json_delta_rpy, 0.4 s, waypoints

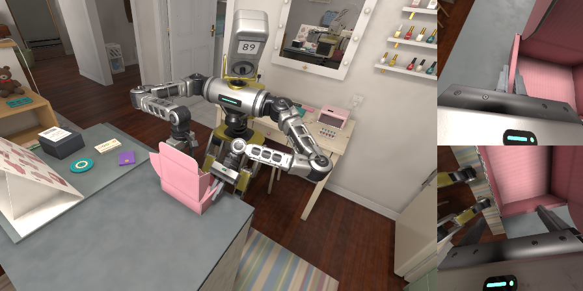R 412 -44 79, 0 0 -100, 100 -9 0, 110. L 470 143 38, 75 -7 -66, -9 -100 0, 9. Base. Camera 941 389 670, -71 -36 -60, -50 86 7

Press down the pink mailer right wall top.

{"right": {"position": {"x": -0.2, "y": -0.4, "z": -10.8}, "rotation": {"roll": -0.4, "pitch": 0.2, "yaw": 0.0}}, "left": {"position": {"x": 0.3, "y": 0.4, "z": -2.0}, "rotation": {"roll": -0.4, "pitch": 0.6, "yaw": -0.1}, "grip": 0.00}, "base": {"forward": -1.0, "left": 0.0, "turn_left": 0.0}}
